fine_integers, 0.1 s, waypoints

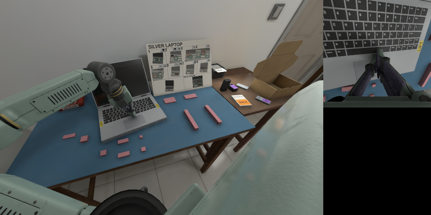R 624 -177 42, -6 -27 -96, -19 -94 27, 0. Base. Head -38 44. Camera 221 -50 463, 57 -44 -69, -61 -79 0
62396,-17653,4201,28516,-2920,-479,0,0,0,0,-6573,7638

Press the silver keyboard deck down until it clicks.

62393,-17613,4631,28498,-2912,-449,0,-25,-15,0,-6570,7637
